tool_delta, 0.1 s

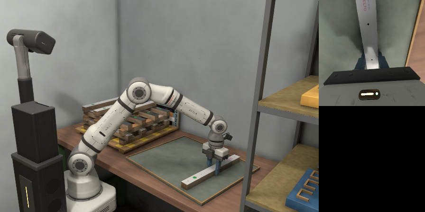R 262 669 1171, -1 100 0, 67 0 -74, 34. Base. Camera 694, 1 30 95, 100 -2 0

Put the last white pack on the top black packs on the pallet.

R500500489500500500466 B500500500
